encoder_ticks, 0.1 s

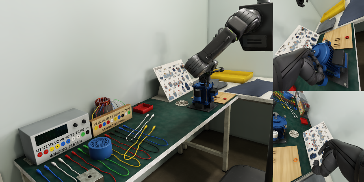R joints 38 69 -42 102 84 -56 -19, 508 -316 322, 0 0 -100, 76 66 0, 10, tips 14 23 90, 15 56 92, 5 36 62, -9 34 56, -18 32 50. L joints 38 40 -85 122 13 -58 48, 359 28 174, 2 0 -100, -74 67 -2, 4, tips 15 -27 90, 15 -49 92, 6 -38 52, -9 -35 47, -18 -35 43. Torso joints 871. Base. Camera -338 1377 627, 68 -67 -29, -72 -69 -8
2475,2829,1574,3211,3003,1411,1837,10,14,23,90,15,56,92,5,36,62,-9,34,56,-18,32,50,2475,2505,1084,3431,2196,1384,2589,4,15,-27,90,15,-49,92,6,-38,52,-9,-35,47,-18,-35,43,871,0,0,2048

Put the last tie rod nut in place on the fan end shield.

2475,2828,1573,3210,3002,1411,1838,10,14,22,90,14,56,92,5,36,62,-9,34,56,-18,32,50,2531,2521,1039,3399,2292,1491,2460,0,16,-35,87,16,-41,88,6,-38,52,-9,-36,47,-18,-34,43,871,0,0,2048
